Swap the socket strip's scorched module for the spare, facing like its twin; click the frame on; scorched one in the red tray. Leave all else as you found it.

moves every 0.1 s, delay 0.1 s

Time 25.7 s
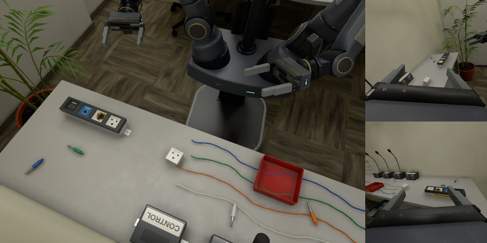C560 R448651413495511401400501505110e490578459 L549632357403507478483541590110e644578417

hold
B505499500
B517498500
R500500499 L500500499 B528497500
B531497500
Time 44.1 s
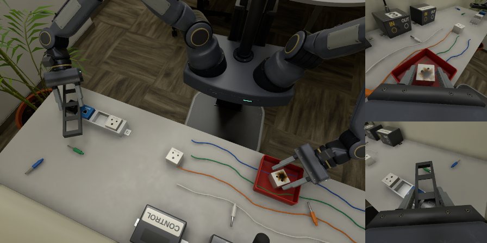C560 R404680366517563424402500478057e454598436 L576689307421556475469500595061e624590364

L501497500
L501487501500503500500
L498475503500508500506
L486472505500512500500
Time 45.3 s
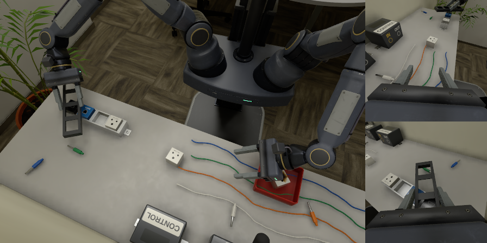C560 R404679366517563424402500478057e454597436 L538679316419557510512500599067e611590362

L445501513499513500500
L446502512499513500500
L445501512500514500500
L448501511500513500500
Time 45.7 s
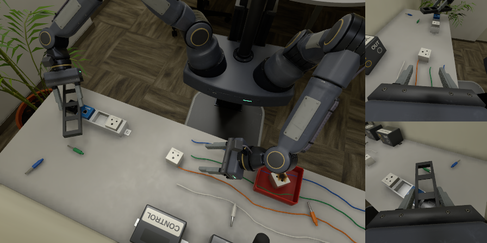C560 R404680366517563424402500478057e454597436 L515680322423558526532500595067e596595357

L450501511500512500500
L459501510500510500500
L472501507500507500500
L487499503
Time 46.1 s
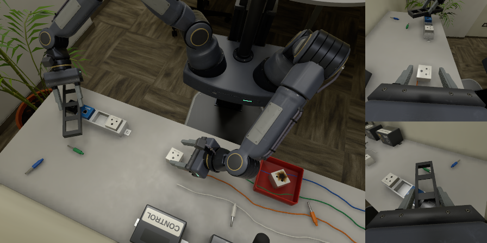C560 R404680366517563424402500478057e454597436 L496681326428558539547499588067e581604354

L496499501
L501499500499500501500
hold
hold
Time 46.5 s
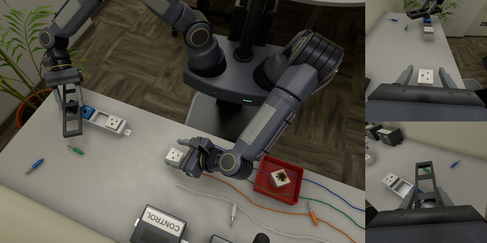C560 R404679366517563424402500478057e454597436 L493681326429558540549500587067e579606354

L500509502500500500496
L499519503
L499522503
L500517501e493509496
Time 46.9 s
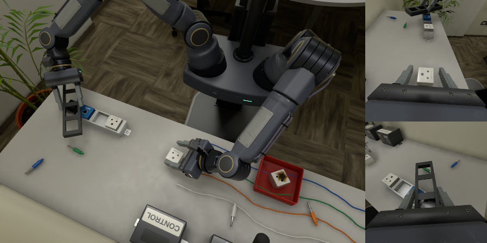C560 R404680366517563424402500478057e454597436 L493686327429558540549500587063e578607352

L501510501
hold
hold
L501499501500500500460
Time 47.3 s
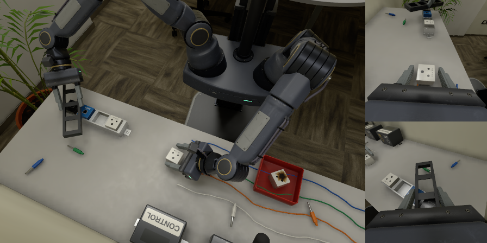C560 R404680366517563424402500478057e454597436 L493690327429558540549500587063e576610351

L501499501500500500460
L501499501500500500460
L501499500500500500490
L501497500500500500490
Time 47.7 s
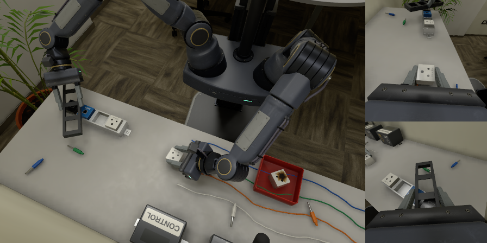C560 R404680366517563424402500478057e454597436 L493690327429558540549500587043e576610351

L501487500500498500490
L500476500500495500500
L499466501500493500500
L495465503500493500500
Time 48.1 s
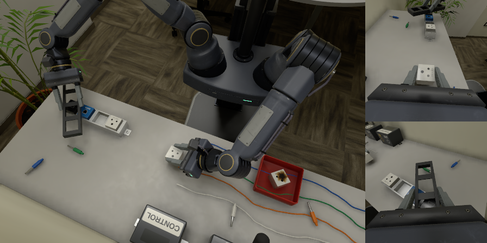C560 R404679366517563424402500478057e454597436 L492684327427558537545499590043e578606353

L480473510500495500500
L465485518500497500500
L456494523
L454497524
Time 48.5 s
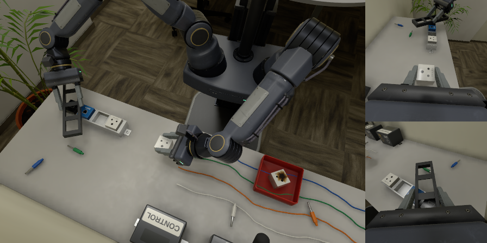C560 R404680366517563424402500478057e454597436 L482675332425558532539499592043e576601360

L453499525
L454499524
L453498525
L452498526e467517516
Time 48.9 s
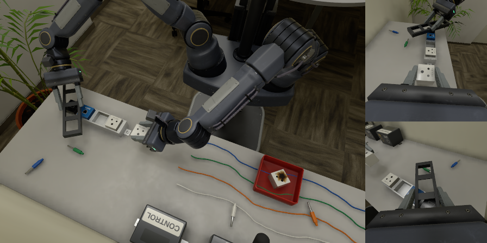C560 R404680366517563424402500478057e454597436 L462675343425558532539499592043e565604365

L453498525e467519518
L453499525e467522517
L454498524e468526516
L454499525
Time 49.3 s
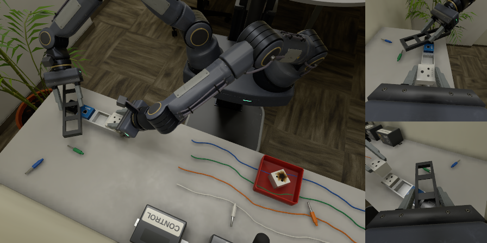C560 R404679366517563424402500478057e454597436 L439674355426559532539499592043e548615374

L459502522
L465507519
L480512511
L493515504500500501500
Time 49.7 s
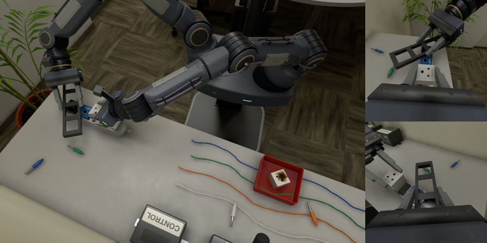C560 R404680366517563424402500478057e454597436 L426677363426559532539499592043e540626378

L501509500
hold
L502499501
hold
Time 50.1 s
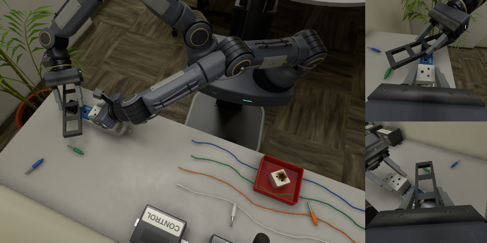C560 R404679366517563424402500478057e454597436 L425680363425558532539499592043e538629378

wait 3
L501501501
L501503501
L501504500
L502504500
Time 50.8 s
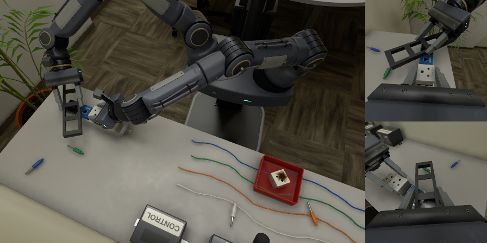C560 R404680366517563424402500478057e454597436 L425681363425558532539499592043e538630378

L502505501
L502506501
L501507501
L501508501
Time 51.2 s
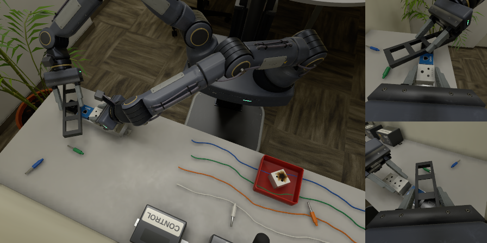C560 R404679366517563424402500478057e454597436 L425683363425558532539500592043e538631377

L501509501
L501511501
L501513501499500499500
L501515501
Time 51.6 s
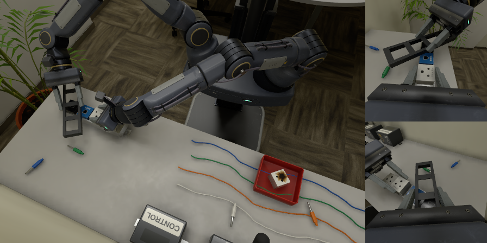C560 R404679366517563424402500478057e454597435 L425684363424557532539499592043e538631377

L501515501
L501515501
L501514501
L501514501
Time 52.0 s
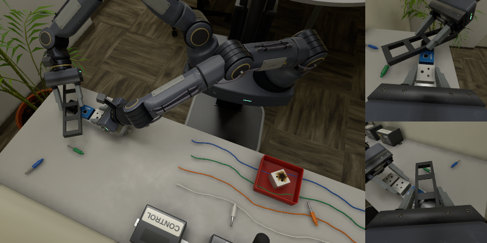C560 R404679366517563424402500478057e454597435 L425686363424557532539500592043e538632377

L501514501
L501515501
L501518501
L501520501
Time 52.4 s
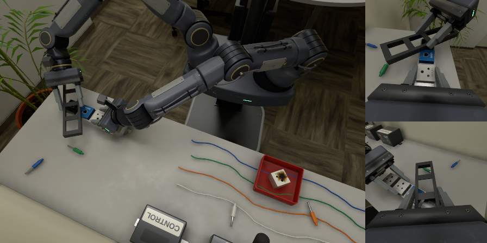C560 R404679366517563424402500478057e454597435 L425687363424557532539500592043e537633377

L501523501
L500500500500500500500
L501500500499500499500
hold
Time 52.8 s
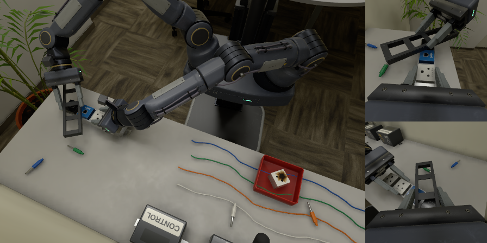C560 R404680366517563424402500478057e454598435 L425687363424556532539500592043e538633376

L501500500499500499500
hold
hold
L501499501500500500500
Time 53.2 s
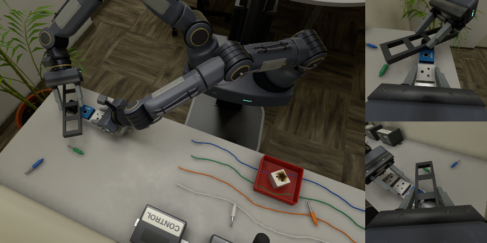C560 R404679366517563424402500478057e454597436 L425687363424557532539500592043e538633376

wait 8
L501499501500500500519
hold
hold
hold
hold
hold
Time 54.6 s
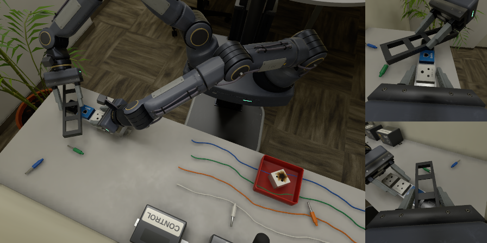C560 R404679366517563424402500478057e454597436 L425687363424556532539500592060e538632376

R503499500500498500500 L503495500
R506499500500494500500 L506485499499500499500
R510499499500489500500 L511476497
R513499499500485499500 L520471494499500499500
